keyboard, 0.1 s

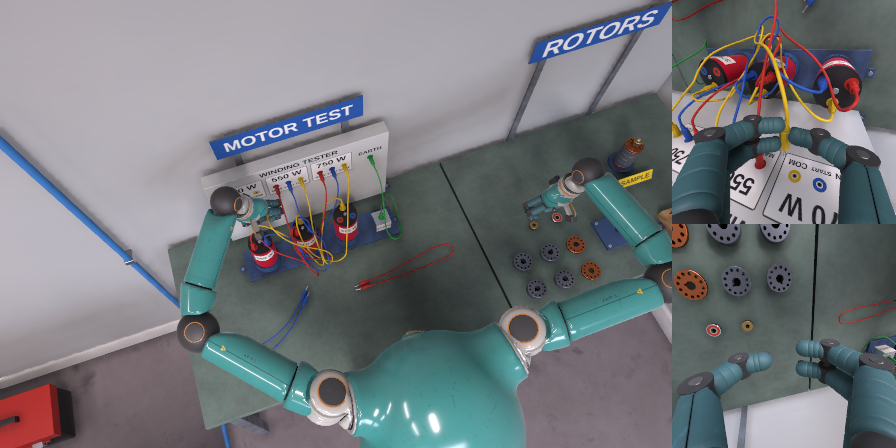R 492 1356 663, -22 98 3, -94 -20 -29, 23, tips 0 -20 129, 12 19 131, -12 19 130. L -251 1296 639, 26 93 28, -91 33 -25, 4, tips 0 13 130, 12 -7 130, -12 -10 132. Base. Camera 1548, -5 90 43, 100 5 0

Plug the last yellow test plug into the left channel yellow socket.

L> a5 f3 w6 x4 thumb 0 -2 -2 index 0 2 -2 middle 0 2 -2
